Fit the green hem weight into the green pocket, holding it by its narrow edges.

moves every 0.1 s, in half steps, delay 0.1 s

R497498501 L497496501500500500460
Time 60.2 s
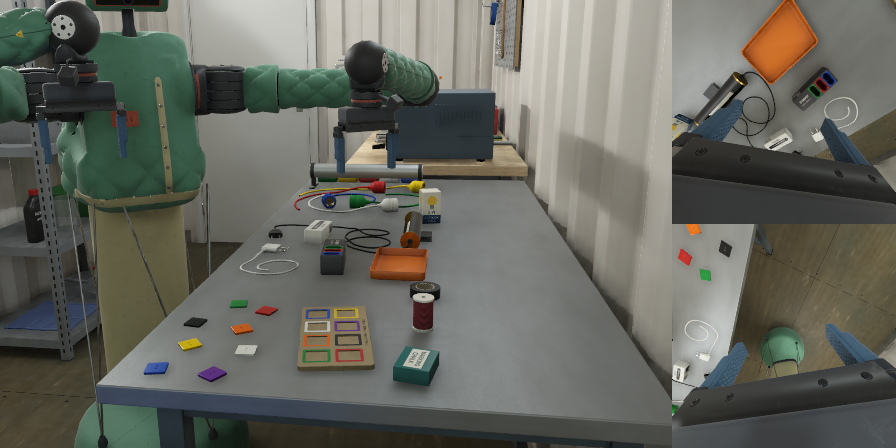C515 R392540523500600500410500457110e267504527 L516557579500600500410500456110e556518698

L491500495500502500460
L484504486498502499460
L469512469496506499469
L451520453494508498500
L437528439492510497500
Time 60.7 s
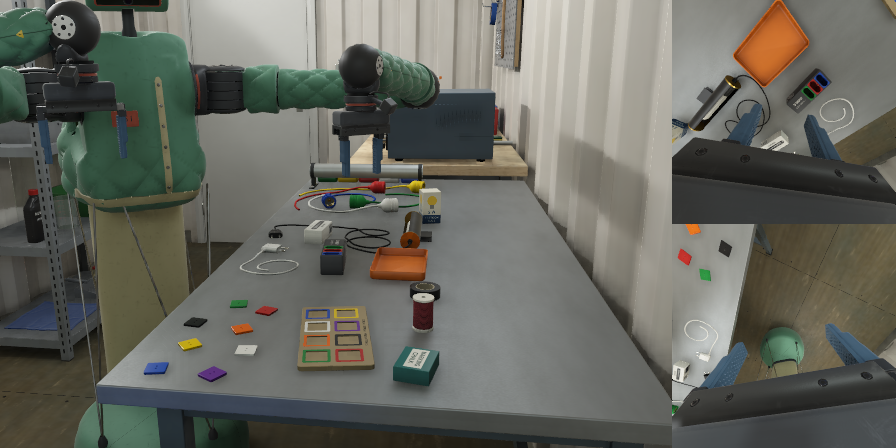C515 R392540523500600500410500457110e267504527 L511560573500600498408500460050e555520691

L432530431491512497500e486518416
L428532427490512498500e481516410
L430532430492512499500e479518412
L430534430492514497500e477522411
L430528430491514497500
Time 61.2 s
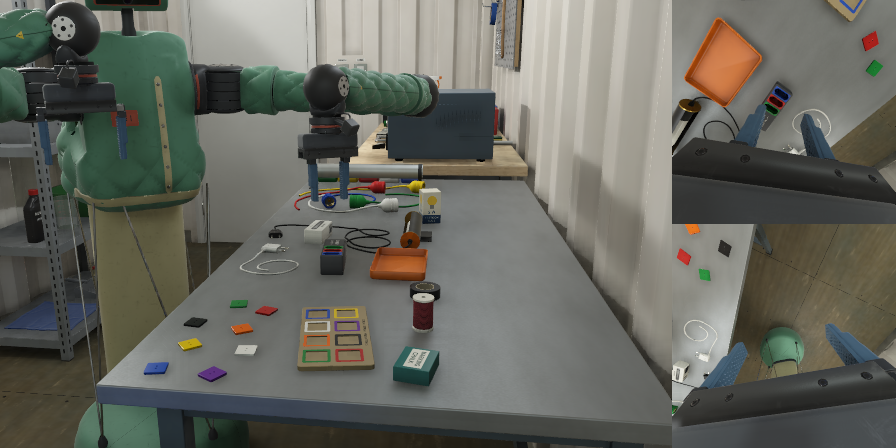C515 R392540523500600500410500457110e267504527 L493569553502600491404499471050e551523670

L430532430490512498500
L428532427490512498500
L430538430490512498500
L432538431490512498500e460524417
L433544433490514498500
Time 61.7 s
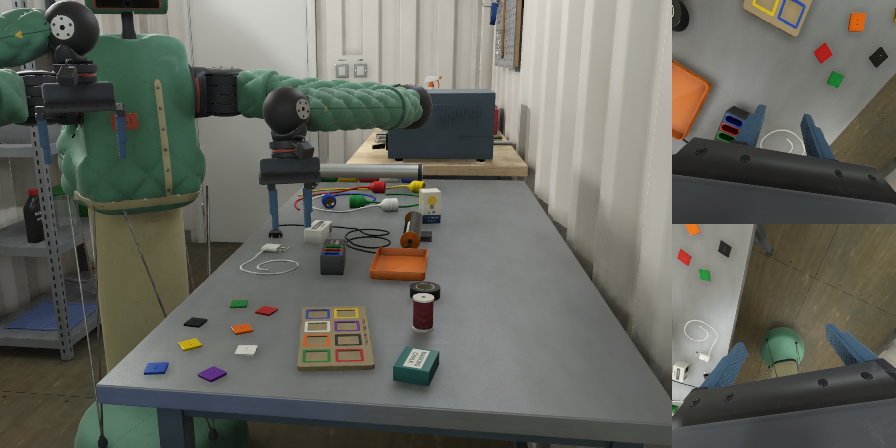C515 R392540523500600500410500457110e267504527 L475579534502598483402499481050e543529650

L436548436491514497500
L440558442491512497500
L453558449490510498500
L462552463492510499500e470532459
L478536479
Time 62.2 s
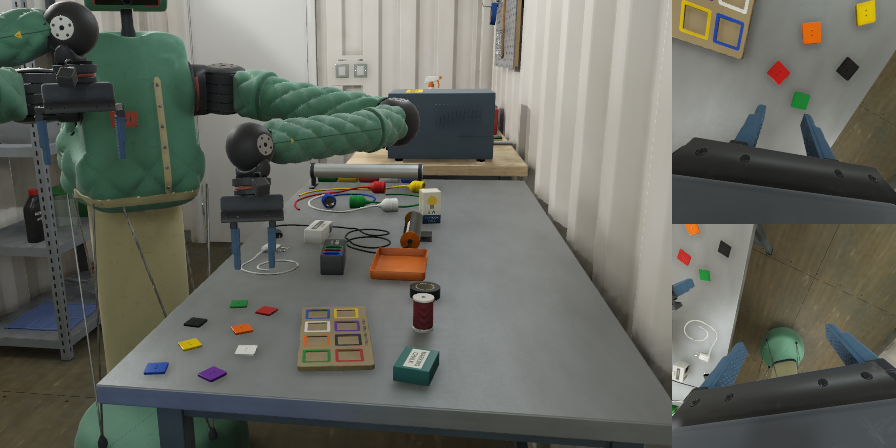C515 R392541522500600500410500457110e267504527 L461593519502597476400500492050e535537636

L489516490496504499500
L498506499
hold
hold
hold
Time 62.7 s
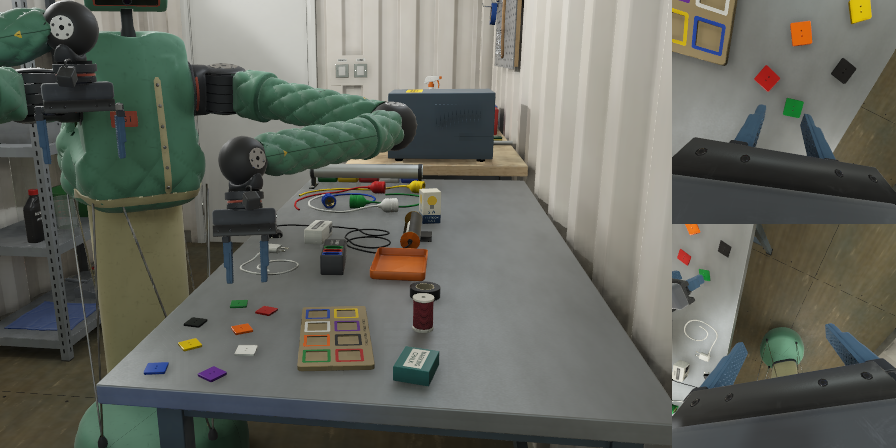C515 R392540522500600500410500457110e267504527 L460596518502597474400500494050e533538634

hold
hold
L502494505
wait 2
L501498503
hold
L499498502500500500490
L493506495
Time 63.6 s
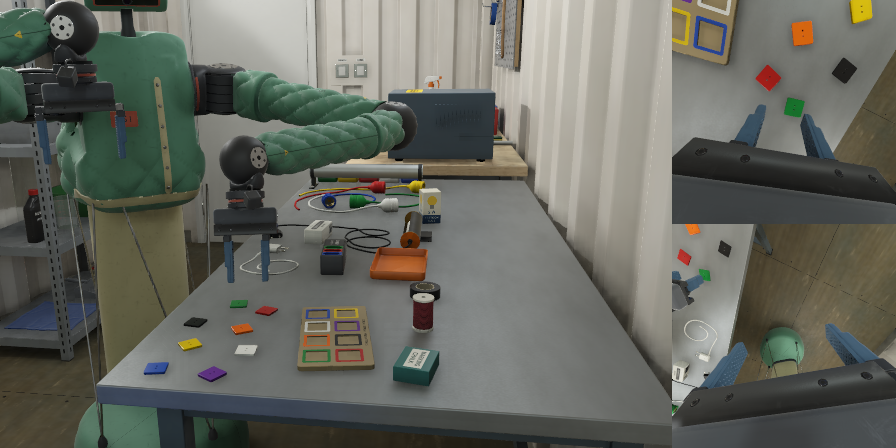C515 R392540523500600500410500457110e267504527 L460596518502597474400500494050e534538634

L484516490
L479530486
L479538486
L488534493
L496520499
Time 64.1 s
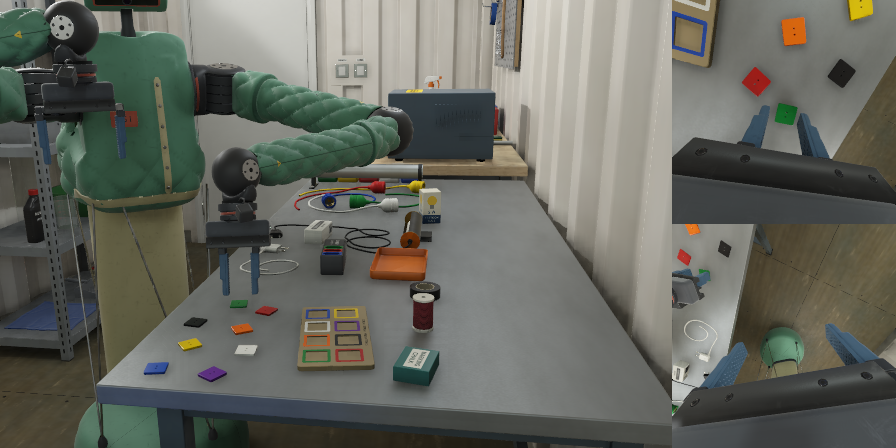C515 R392540522500600500410500457110e267504527 L456603515502597475400501494040e530542630

L501506503
L501500504
hold
hold
hold
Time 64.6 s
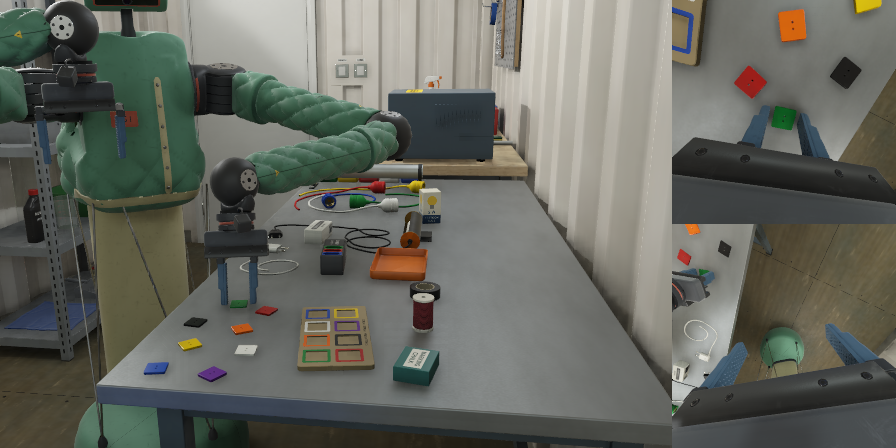C515 R392540522500600500410500457110e267504527 L456605515502597474400501494040e530543630

hold
L501496503500500500460
hold
hold
L499498502
L500490500
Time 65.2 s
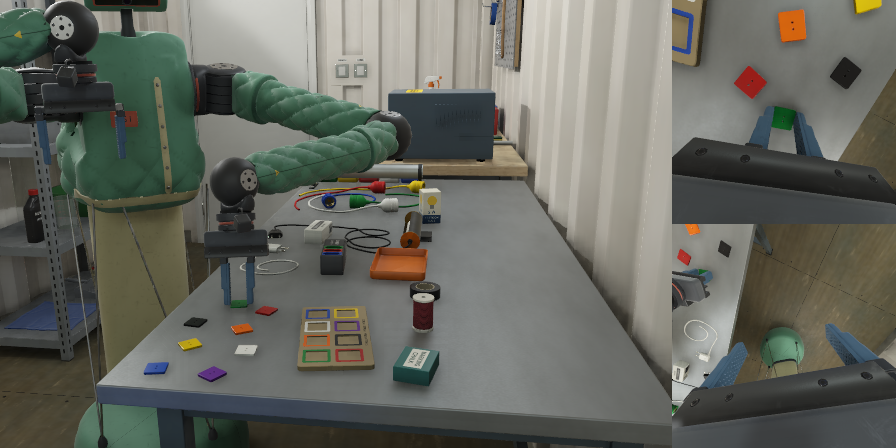C515 R392540523500600500410500457110e267504527 L456605515502597474400501494029e530543630

L503476499e496490492
L511456487e493480485
L525440466504502501500e487476476
L537446443506502502500e477480464
L551470425506502500500e468484454
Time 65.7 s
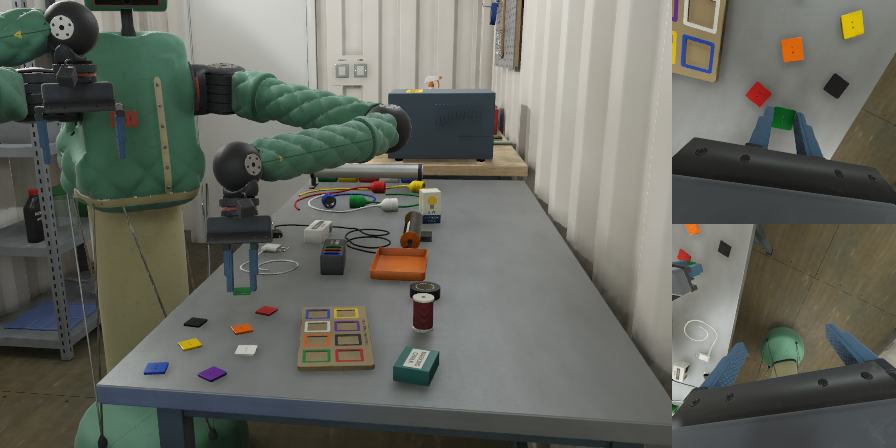C515 R392540523500600500410500457110e267504527 L461595507501597477400500495029e529537627

L558488415506502500500
L561496409506502500500
L561496409504502499500
L560496411505502498500e435500434
L562496410505502498500e425494426
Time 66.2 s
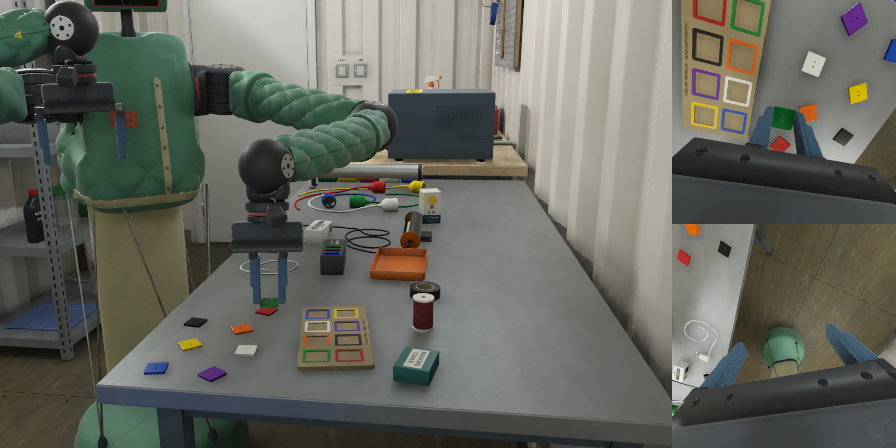C515 R392540522500600500410500457110e267504527 L476594483500599483400500497029e517535613

L562496410505502498500e412494419
L559500413504502499500e400500417
L555506418504500499500e383504411
L544516437503500499500e387506419
L527524465e412514443
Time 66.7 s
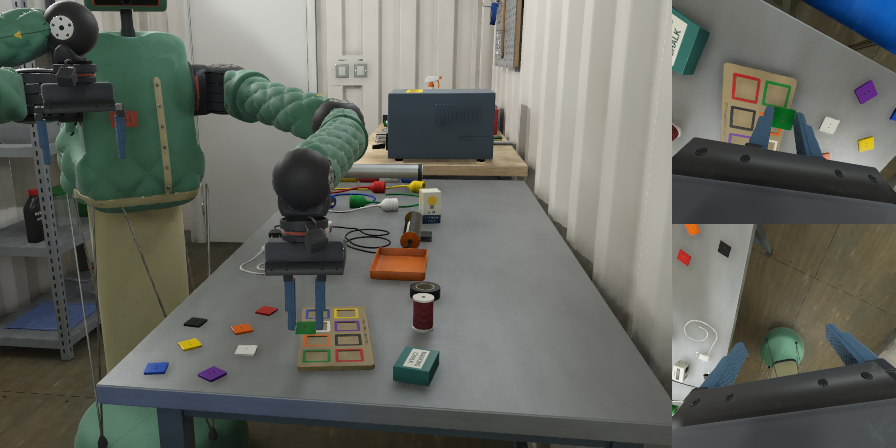C515 R392541522500600500410500457110e267504527 L491596461499599489400499498029e496533595

L515518488499500497500
hold
L501500504
hold
hold
